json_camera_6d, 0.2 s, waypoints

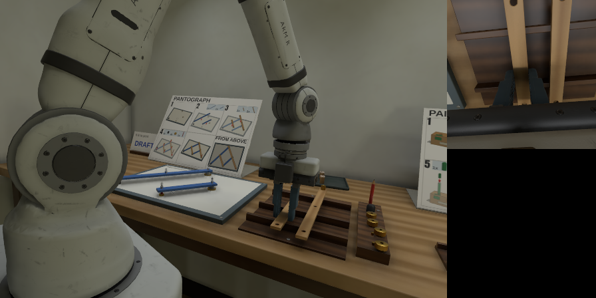R 127 133 556, -5 98 18, 89 13 -45, 19. Camera 1038, 5 -98 -18
{"arm": {"position": [0.127, 0.133, 0.556], "rotation": [0.462, -0.134, 0.877, 0.885, 0.129, -0.447], "gripper": 0.019}}

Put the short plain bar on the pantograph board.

{"arm": {"position": [0.127, 0.126, 0.555], "rotation": [0.462, -0.135, 0.877, 0.885, 0.129, -0.447], "gripper": 0.000}}
